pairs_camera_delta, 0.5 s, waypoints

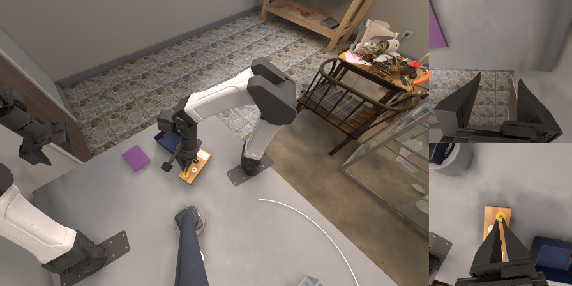R -111 102 624, -9 72 68, -96 -24 13, 9. L -537 52 581, 3 55 83, -87 42 -24, 75. Camera 631, 0 -53 -85

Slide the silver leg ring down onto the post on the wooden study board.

R: position x=+0 y=+2 z=+3 grip=-4
